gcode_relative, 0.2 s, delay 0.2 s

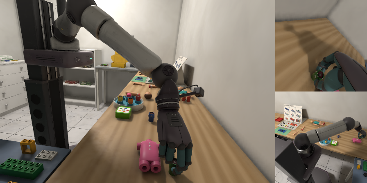R 656 -410 837, 0 0 -100, 32 -95 0, 23, tips 15 25 125, 24 63 126, 7 63 126, -10 41 66, -21 39 59. Base. Camera 598 -725 1116, -16 94 -29, 98 18 6

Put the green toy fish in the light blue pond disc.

G91 G1 X-0.2 Y-0.2 Z11.9 A0.0 B0.0 C0.0 S6.4
M100 (thumb) 0.1 1.6 -0.5
M100 (index) -0.2 -0.5 -1.4
M100 (middle) 0.8 -1.5 -0.8
M100 (ring) 0.0 0.0 -1.2
M100 (little) 0.8 1.1 -1.3
